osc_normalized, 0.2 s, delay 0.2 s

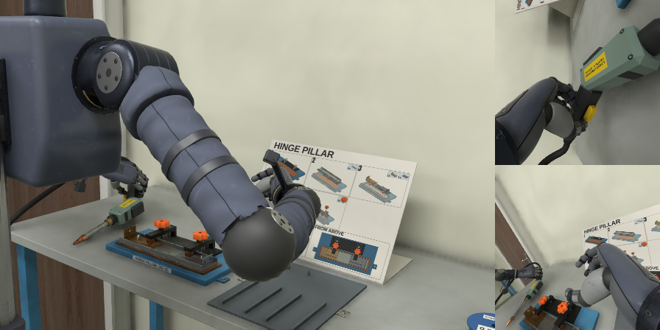R 420 -165 220, -1 94 -35, 93 13 34, 30, tips 15 16 124, 15 77 125, 6 44 74, -10 40 66, -22 39 59. L 535 404 59, 58 30 -75, -56 82 -11, 31, tips 14 -24 124, 21 -72 126, 4 -69 126, -13 -67 122, -28 -88 110. Base. Camera -451 -894 535, 74 63 -23, 65 -76 3

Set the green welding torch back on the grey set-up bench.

[0.000, 0.000, 0.000, 0.000, 0.000, 0.000, 0.40, 0.000, 0.000, 0.000, 0.000, 0.000, 0.000, 0.000, 0.000, 0.000, 0.000, 0.000, 0.000, 0.000, 0.000, 0.000, 0.000, -0.003, -0.073, 0.003, 0.067, -0.008, 0.67, 0.000, 0.000, 0.000, 0.000, 0.000, 0.000, 0.000, 0.000, 0.000, 0.000, 0.000, 0.000, 0.000, 0.000, 0.000, 0.000, 0.000, 0.000]
